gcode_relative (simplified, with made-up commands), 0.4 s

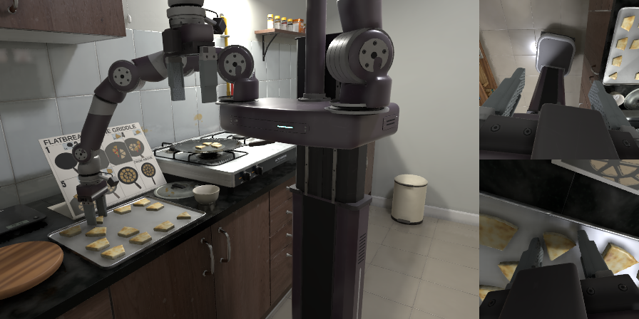R 406 -516 20, 0 0 -100, -77 -64 0, 53. L 351 6 425, 0 0 -100, 0 -100 0, 94. Base. Camera 709 532 464, -64 -72 -26, -74 67 -4

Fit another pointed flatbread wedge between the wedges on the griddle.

T1 G91 G1 X0.1 Y0.1 Z-0.3 A0.0 B0.0 C0.0 S36.5
